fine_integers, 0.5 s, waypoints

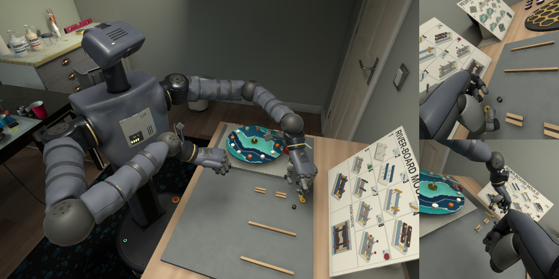R 432 111 132, 15 26 -95, 68 67 29, 0, tips 21 44 80, 17 47 124, 6 44 74, -10 40 66, -22 39 60. L 640 247 76, 6 -21 -98, -88 44 -15, 18, tips 17 -23 106, 17 -68 108, 6 -44 74, -10 -40 66, -21 -39 60. Base. Camera 816 -305 742, -56 53 -64, 72 69 -5
43179,11076,13165,11648,28327,4717,0,2077,4448,8034,1726,4736,12433,625,4372,7415,-953,3995,6603,-2194,3884,5956,63985,24658,7559,15910,-26156,3257,1772,1670,-2331,10631,1708,-6830,10766,621,-4376,7413,-1012,-4010,6575,-2139,-3854,5988,0,0,0

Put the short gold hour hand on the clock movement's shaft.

43177,11075,13164,11647,28330,4717,0,2072,4460,8038,1696,4742,12475,619,4341,7429,-951,3996,6594,-2212,3879,6009,67239,27004,3195,21110,-22255,1046,1471,1684,-2604,10655,1738,-6825,10727,625,-4352,7401,-1016,-4013,6569,-2065,-3927,5984,-4,0,-1
